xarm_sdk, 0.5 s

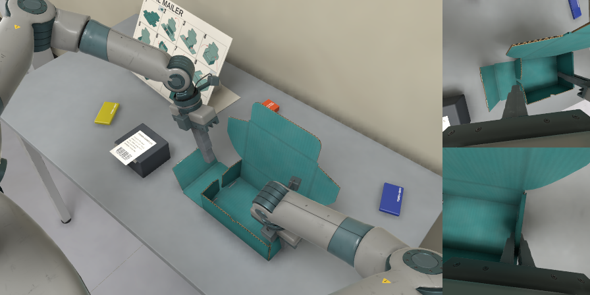R 594 -108 25, 26 -1 -97, -3 -100 0, 9. L 620 166 125, 1 -32 -95, -3 -95 32, 0. Base. Camera 70 -372 1038, 49 44 -75, 66 -75 -1
right.set_servo_cartesian([593.5, -108.1, 25.1, 180.0, -15.0, -1.7])
right.set_gripper_position(60)
left.set_servo_cartesian([619.7, 166.4, 125.3, 161.2, -1.3, -1.5])
left.set_gripper_position(0)
base.move(0.0, 0.0, 0.0)

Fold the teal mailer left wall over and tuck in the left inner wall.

right.set_servo_cartesian([597.3, -109.0, 25.2, 180.0, -15.0, -0.2])
right.set_gripper_position(41)
left.set_servo_cartesian([616.5, 282.1, 85.7, 163.9, 0.0, 0.0])
